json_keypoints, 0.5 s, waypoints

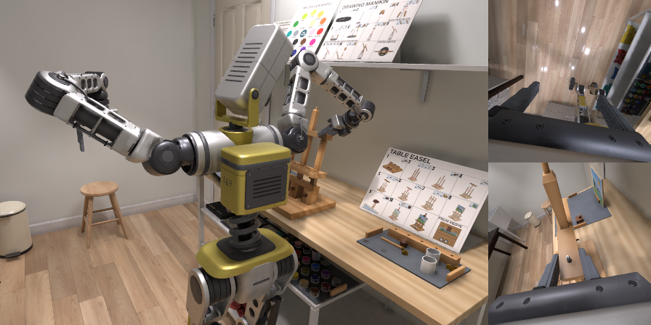R 186 -524 327, 81 12 -58, -1 -98 -21, 36. L 382 315 329, 0 0 -100, 0 -100 0, 110. Base. Camera -783 502 612, 80 -52 -29, -54 -84 3
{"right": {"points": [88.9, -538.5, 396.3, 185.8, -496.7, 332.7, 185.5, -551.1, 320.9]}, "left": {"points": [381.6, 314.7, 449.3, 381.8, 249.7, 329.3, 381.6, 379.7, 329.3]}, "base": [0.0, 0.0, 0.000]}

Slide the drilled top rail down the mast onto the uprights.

{"right": {"points": [89.2, -538.2, 396.3, 185.7, -489.0, 333.6, 185.2, -558.1, 318.7]}, "left": {"points": [381.6, 314.6, 449.3, 381.8, 249.6, 329.3, 381.7, 379.6, 329.3]}, "base": [0.1, 0.0, 0.000]}
